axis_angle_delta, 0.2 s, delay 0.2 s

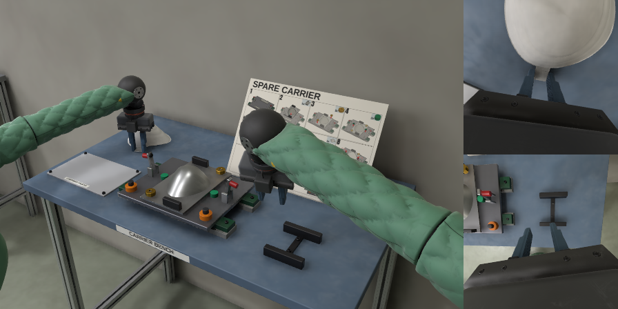R 732 -63 176, 38 10 -92, 25 -97 0, 37. L 945 580 14, 0 0 -100, 44 -90 0, 25. Base. Camera 12 -466 726, 72 51 -48, 57 -82 -1

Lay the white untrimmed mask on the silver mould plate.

right position: 0.8 1.0 0.0; rotation: 0.06 -0.06 1.00 7.3; gripper: 3.2
left position: -1.4 0.4 4.7; rotation: 0.02 -0.02 -1.00 13.6; gripper: 1.9
base: 0.0 0.0 0.0
